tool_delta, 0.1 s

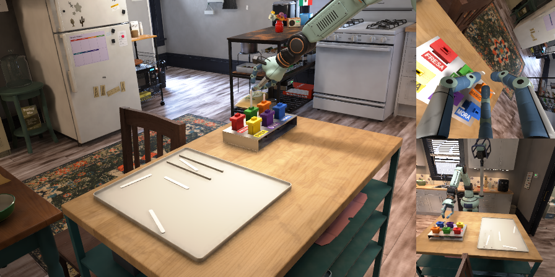R 161 373 1330, -54 67 51, 43 -31 85, 22, tips 0 -19 146, 17 10 147, -17 10 147. Base. Camera 574, -3 40 92, 100 6 0

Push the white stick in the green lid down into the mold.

R502499498511482491480t500511496i486492493m514492493
